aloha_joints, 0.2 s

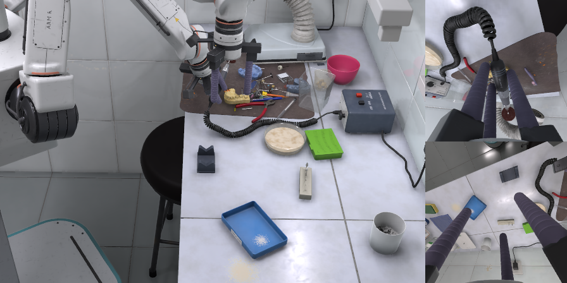R joints 168 -17 -23 109 38 -82 1, 489 -341 278, -8 -10 -99, 7 99 -11, 91. L joints 136 -14 44 91 -49 -55 131, 617 -125 89, 45 8 -89, -49 85 -17, 39. Torso joints 620. Camera -247 -1356 1153, 44 63 -64, 83 -55 3
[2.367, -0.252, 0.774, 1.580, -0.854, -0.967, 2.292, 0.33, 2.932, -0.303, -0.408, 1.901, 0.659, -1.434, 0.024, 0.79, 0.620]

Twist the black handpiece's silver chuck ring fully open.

[2.358, -0.226, 0.813, 1.612, -0.960, -0.995, 2.355, 0.25, 2.931, -0.295, -0.381, 1.881, 0.650, -1.448, 0.070, 0.79, 0.620]
